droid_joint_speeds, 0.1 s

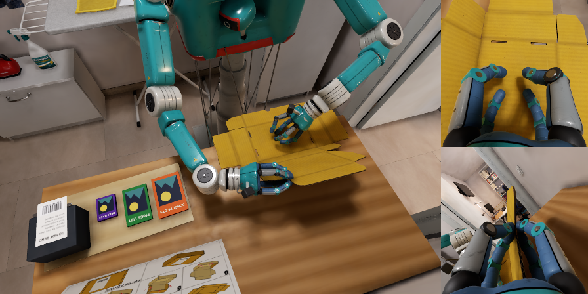R joints 44 17 -16 53 -56 57 -96, 623 -72 149, 32 94 11, 8 9 -99, 3, tips 0 -7 122, 8 0 123, 0 9 121, -8 0 121. L joints 52 37 -64 97 -95 47 -79, 432 11 29, 1 -70 -71, -71 -51 49, 40, tips 0 24 123, 24 0 123, 0 -29 124, -28 0 125. Torso joints 480. Base. Camera 781 -302 708, -47 14 -87, 30 95 -1

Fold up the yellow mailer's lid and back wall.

[0.04, -0.03, 0.00, -0.16, 0.04, 0.07, 0.02, 0.96, 0.000, -0.013, 0.003, 0.011, 0.000, 0.001, 0.000, 0.012, 0.002, -0.011, 0.000, 0.001, -0.04, 0.00, -0.01, -0.03, 0.02, -0.02, -0.06, 0.62, 0.000, 0.000, 0.000, 0.000, 0.000, 0.000, 0.000, 0.011, 0.006, 0.000, 0.000, 0.000, 0.000, 0.000, 0.000, 0.00]
